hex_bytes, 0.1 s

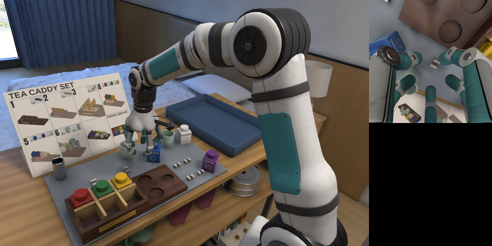R -106 516 699, -5 100 4, -96 -3 -27, 48, tips 0 -32 147, 31 -10 147, 19 26 147, -19 26 147, -31 -10 146. Camera 651, 4 51 86, 100 -8 0

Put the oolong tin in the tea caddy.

70875C80F8098078AEB1C800800800800800800800800800800800800800800800
